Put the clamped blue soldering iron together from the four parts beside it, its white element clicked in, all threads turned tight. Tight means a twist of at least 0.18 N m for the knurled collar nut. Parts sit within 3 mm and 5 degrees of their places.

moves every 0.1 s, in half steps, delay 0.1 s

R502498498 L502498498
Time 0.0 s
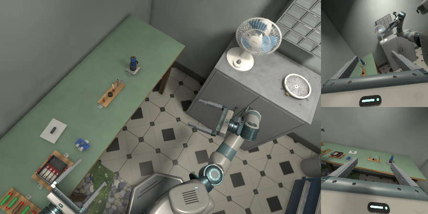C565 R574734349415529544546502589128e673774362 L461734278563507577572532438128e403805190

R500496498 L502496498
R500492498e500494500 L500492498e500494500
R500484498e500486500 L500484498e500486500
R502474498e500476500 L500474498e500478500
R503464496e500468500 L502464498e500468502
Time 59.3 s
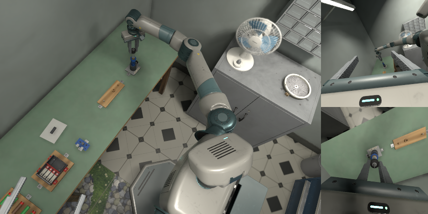C565 R494774466500600501408501461031e567708422 L455641258526507596591531474128e439712154

R501504492500550500500
R503504493499550502500
R505504493499550502500
R507504494499550502500
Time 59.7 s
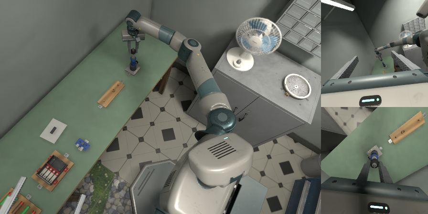C565 R494775466500600500401500487031e568709422 L455641258526507596591531474128e439712154

R508502497500550500500
R509502499500550500500
R506502502500550500500
R505504504500550500500
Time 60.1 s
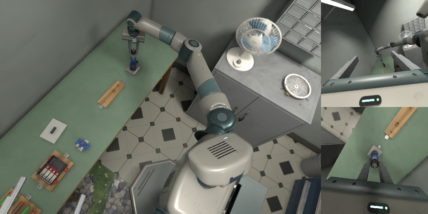C565 R495776466500600500401500515031e568709422 L455641258526507596591531474128e439712154

R502506505500550500500
R498506504500550500500
R495504502500550500500
R496502498500550500500
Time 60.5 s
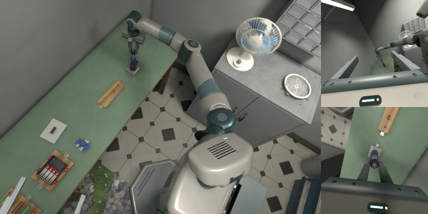C565 R494777467500600500409500541031e567710421 L455641258526507596591531474128e439712154

R500502496500548500500
R502502494500540500500
hold
hold
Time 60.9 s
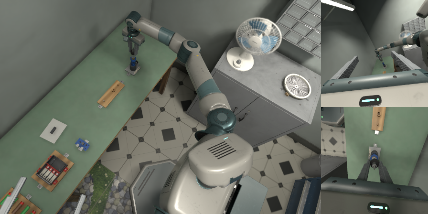C565 R494778466501600500420501560031e567711421 L455641258526507596591531474128e439712154

hold
hold
hold
R503498499500496500500
R501500498502484501500
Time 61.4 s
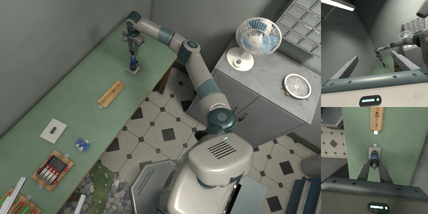C565 R494778466501600500421501561031e567711421 L455641258526507596591531474128e439712154

R501502498501470503500
R501506498501458503500
R503510499499452502500
R503512499500450500500
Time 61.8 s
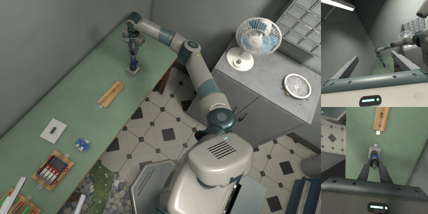C565 R494779466500600500411500545031e568711421 L456641258526507596591531474128e439712154

R503514499500450500500
R501514498500450500500
R501514498500450500500
R501514498502450501500
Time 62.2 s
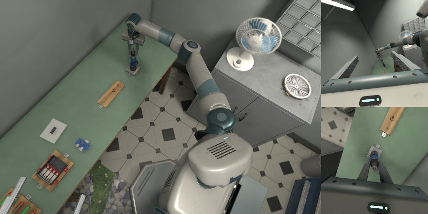C565 R494781466500600500402500520031e567712421 L455641258526507596591531474128e439712154

R503514499502450501500
R503516499502450501500
R502500501500504500500
hold
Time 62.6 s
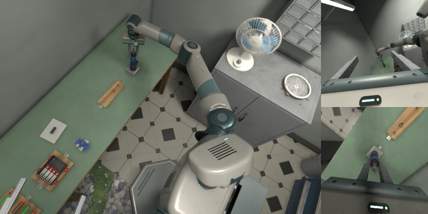C565 R494783466500600501400500497031e567712421 L455641258526507596591531474128e439712154

R501484498
hold
hold
hold
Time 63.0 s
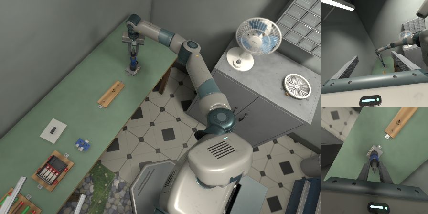C565 R494781466500600501400500508031e568711421 L456641258526507596591531474128e439712154

hold
R502500501500496500500
R503500499500482500500
R503502499500468500500
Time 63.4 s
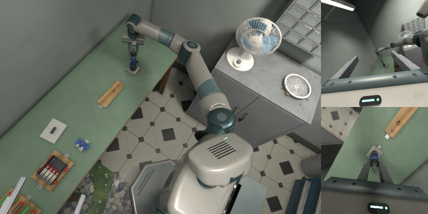C565 R494782466500600500400500506031e567711421 L455641258526507596591531474128e439712154

R501506498500458500500
R501510498500452500500
R501512498500450500500
R501514498500450500500
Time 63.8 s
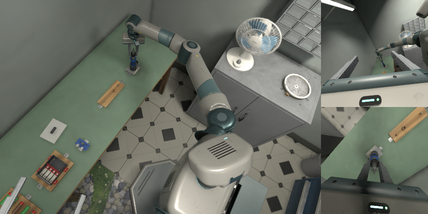C565 R494783466500600500402500478031e567712421 L455641258526507596591531474128e439712154

R503514499500450500500
R503514499500456500500
R503514499500468500500
R503514499
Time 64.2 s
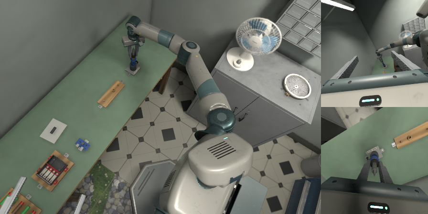C565 R494786466500600500409500458031e567712421 L455641258526507596591531474128e439712154

R503514499
R501514498
R501510498
R501508498
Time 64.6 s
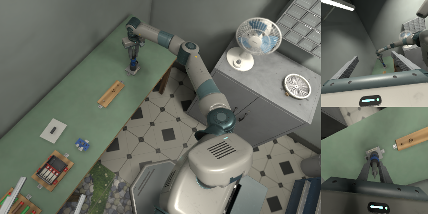C565 R494788466500600500410500456031e566713421 L455641258526507596591531474128e439712154

hold
hold
hold
R501502498499544502500
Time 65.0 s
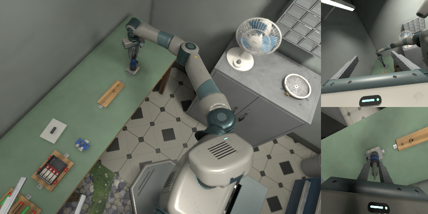C565 R494788466500600500410500456031e566714421 L456641257526507596591532474128e439712154

R501502498499588502500
R501502498499626502500
R501502498499642502500
R501502498499648502500
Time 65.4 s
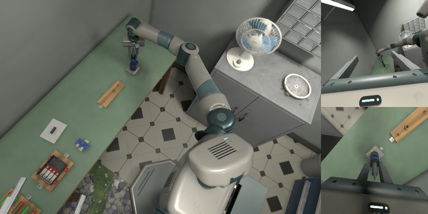C565 R495788466500600500401500517031e566714420 L456641258526507596591531474128e439712154

R499502497499650502500
R499502497499650502500
R499502497499650502500
R499502497501650503500
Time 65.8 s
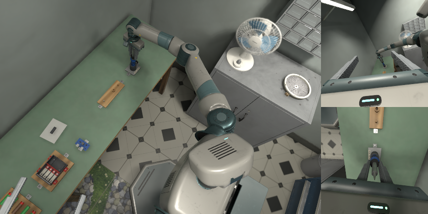C565 R495788466500600500436500577031e566715420 L456641257526507596591532474128e439712154

R498502499501650503500
R498502499499650502500
R498502499499650502500
R497502501499650502500
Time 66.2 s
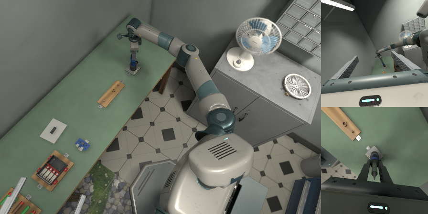C565 R495788466500600500510500599031e566717420 L456641257526507596591532474128e439712154

R497502501501650503500
R497502501502650501500
R497502503499650502500e490518493
R497502503499650502500
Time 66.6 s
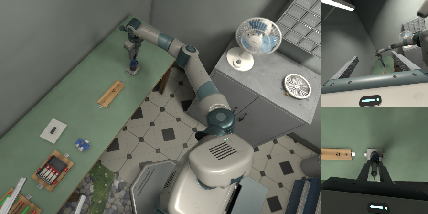C565 R495788466500600500578500562031e566718419 L456641257526507596591532474128e439712154

R498502504501650503500
R498502504502650501500
R498502504502650501500
R498502504500650500500
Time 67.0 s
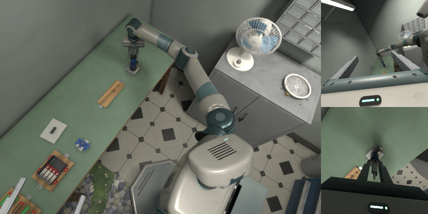C565 R494788466500600500599500487031e565721419 L455641257526507596591531474128e439712154

R500502504501646503500
R500502504500620500500
R501502503500592500500
R501502503500568500500
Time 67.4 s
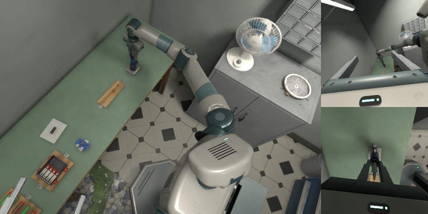C565 R494788466500600500569500428031e565722418 L455641257526507596591531474128e439712154

R501502503502558501500
R501502503502552501500
R503502503500556500500
R503502503500580500500
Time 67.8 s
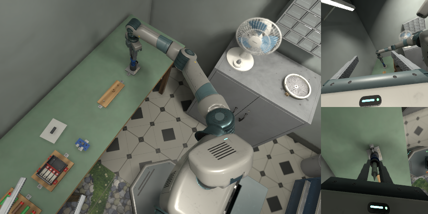C565 R494788466500600500545500411031e565723418 L455641257526507596591531474128e439712154

R504502502500608500500
R504502502500626500500
R504502502499632502500e488524488
R504502502500604500500
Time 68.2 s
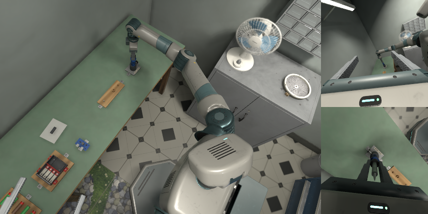C565 R494789466500600500478500402031e564725417 L455641257526507596591531474128e439712154

R504502500500566500500
hold
hold
hold
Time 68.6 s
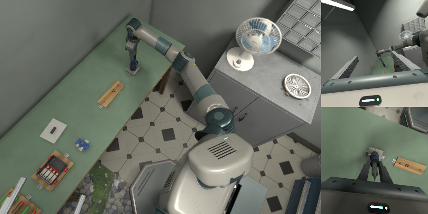C565 R494789466500600500460500409031e563727416 L455641257526507596591531474128e439712154

hold
R503498499500500500500
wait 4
R503498499500500500510
hold
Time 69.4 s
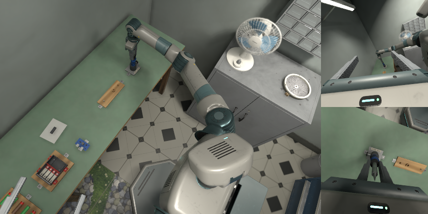C565 R494789466500600500459500409031e564727416 L455641258526507596591531474128e439712154

hold
hold
R503498499500476500500
R503500499500434500500
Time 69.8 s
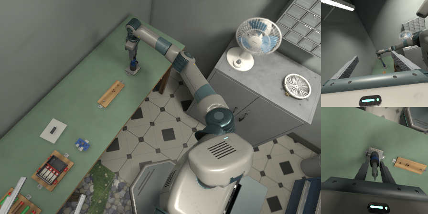C565 R494789466500600500461500408041e563726416 L455641258526507596591531474128e439712154

R503500499500392500500
R503500499502366501500
R503500499502356501500
R503498499502352501500
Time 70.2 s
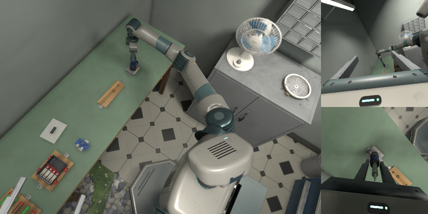C565 R494789466500600501532501405041e565725417 L455641258526507596591531474128e439712154

R501498498500350500500
R501498498500350500500
R503498499500350500500
R503498499500350500500
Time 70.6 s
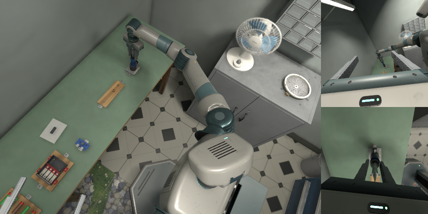C565 R494789466500600500586500449041e565722418 L455641258526507596591531474128e439712154

R503496499502348501500
R503496499502348501500
R503498499502348501500
R501498498500350500500
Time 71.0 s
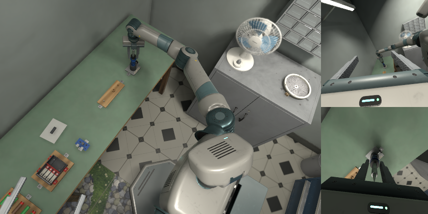C565 R494789466500600501596500528041e566720419 L455641258526507596591531474128e439712154

R501498498500350500500
R501496498500350500500
R503496499500350500500
R503496499500350500500
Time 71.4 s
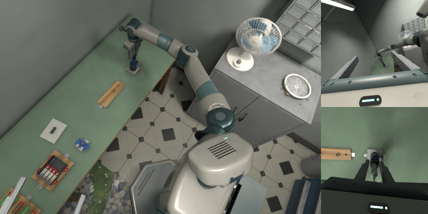C565 R494789466500600500546500589041e566718419 L455641258526507596591531474128e439712154

R503498499502350501500
R503498499502348501500
R503498499502348501500
R503498499500348500500
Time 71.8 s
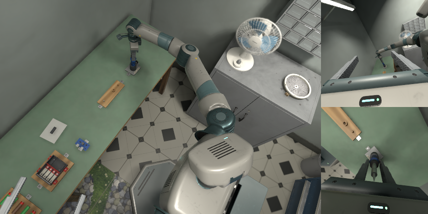C565 R494789466499600500467499594041e567716420 L455641258526507596591531474128e439712154

R503498499500350500500
R501498498500350500500
R501496498502350501500
R503496499503350499500
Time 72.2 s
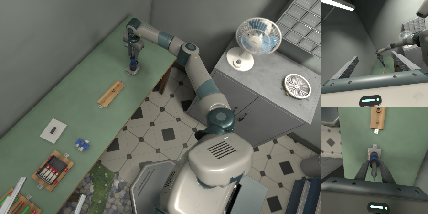C565 R494789466499600500409499541041e567715420 L455641258526507596591531474128e439712154

R503498499503350499500
R503498499501350498500
R501498498500348500500
R501496498500348500500
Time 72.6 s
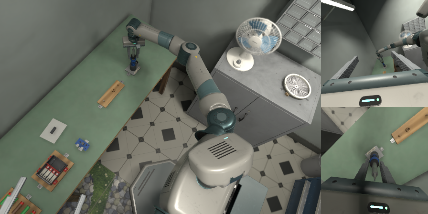C565 R494789466500600500407500462041e567713421 L455641258526507596591531474128e439712154

R501498498500372500500
R503498499500416500500
hold
hold
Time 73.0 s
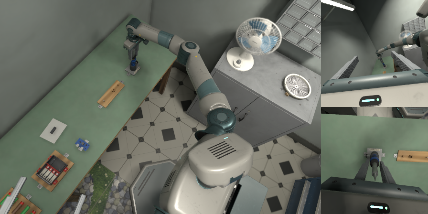C565 R494788466499600500441500419041e567712421 L455641258526507596591531474128e439712154

hold
hold
hold
R503498499502500501460
hold
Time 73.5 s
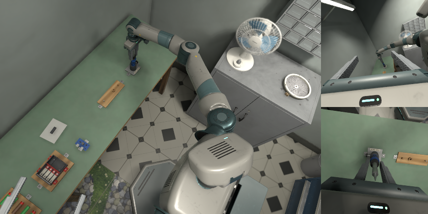C565 R494788466499600500443500418031e567712421 L455641258526507596591531474128e439712154

R503498499
hold
R503498499500526500500
R503498499500568500500
R503498499500610500500
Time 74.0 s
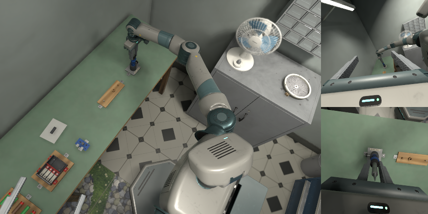C565 R494788466499600500438500421031e567713421 L455641258526507596591531474128e439712154

R503498499500634500500
R503498499498646499500e488516493
R501498498497650501500
R501498498499652502500
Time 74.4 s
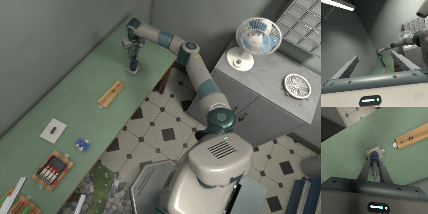C565 R494789466500600500402500480031e567714420 L455641258526507596591531474128e439712154

R501498498499652502500
R501498498499650502500
R499498497499650502500
R499498497499650502500
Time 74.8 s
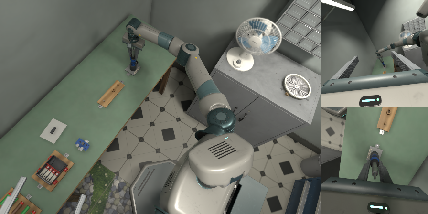C565 R495789466500600500418500557031e567716420 L456641258526507596591531474128e439712154

R499498497499652502500
R498498499499652502500
R498498499499652502500
R498498499499652502500
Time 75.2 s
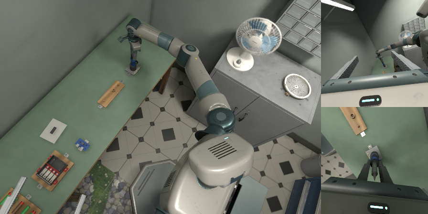C565 R495789466500600500486500599031e566717420 L456641258526507596591531474128e439712154

R497498501499652502500
R497498501499652502500
R497498501499652502500
R497498503501650503500
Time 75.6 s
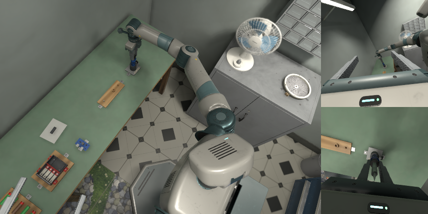C565 R495789466500600500562500578031e566719419 L456641257526507596591531474128e439712154

R497498503501650503500
R498498504501650503500
R498498504501652503500
R498498504501652503500
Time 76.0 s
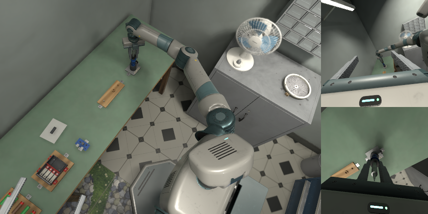C565 R495789466500600500600500509031e565720419 L455641257526507596591531474128e439712154

R500498504501652503500
R500498504501636503500e490518493
R501498503502606501500
R501498503502578501500
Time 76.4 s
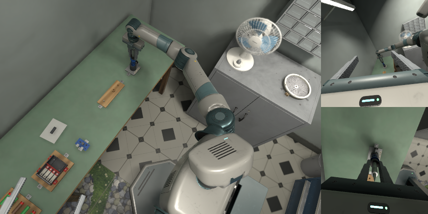C565 R494789466500600500577500436031e565723418 L455641257526507596591531474128e439712154

R501498503502562501500
R501498503502554501500
R503498503502552501500
R503498503502566501500
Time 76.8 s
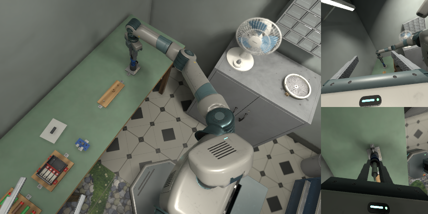C565 R494789466500600500550500413031e564724417 L455641258526507596591531474128e439712154

R503498503502594501500
R504498502502608501500
R504498502502602501500
R504498502502586501500
